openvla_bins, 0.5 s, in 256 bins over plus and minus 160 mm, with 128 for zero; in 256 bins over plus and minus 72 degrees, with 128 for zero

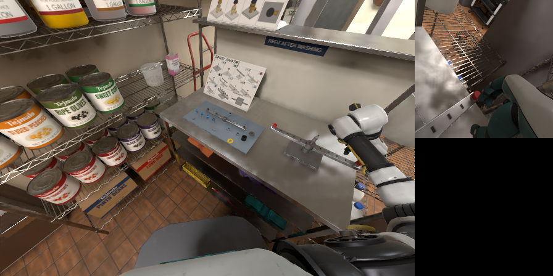R 637 68 597, 2 65 76, 97 18 -18, 41, tips 15 19 125, 24 75 126, 6 75 125, -10 40 66, -22 40 59. Base. Camera 1525, 0 -66 -75

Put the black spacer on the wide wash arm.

36 124 153 128 105 102 110 128 128 128 128 128 128 128 128 128 128 128 128 129 127 129 128 128 128
